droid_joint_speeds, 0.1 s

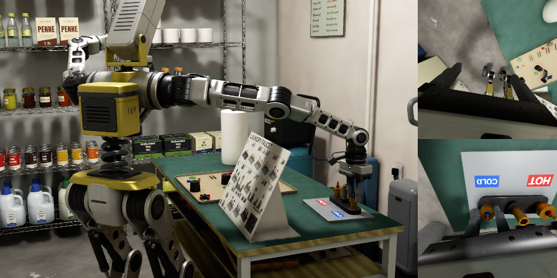R joints 72 76 -122 31 -47 63 167, 275 -726 64, 0 0 -100, 66 75 0, 30. L joints 125 38 -113 71 -64 99 -149, 511 265 410, 0 0 -100, 2 -100 0, 110. Torso joints 390. Base. Camera -1357 -988 581, 88 43 -19, 44 -90 -2

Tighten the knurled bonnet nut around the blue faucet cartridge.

[0.06, 0.04, -0.01, 0.07, -0.06, -0.02, 0.06, 0.60, 0.00, 0.01, 0.00, 0.01, 0.00, 0.00, 0.00, 0.00, 0.000, 0.000, 0.000, 0.00]
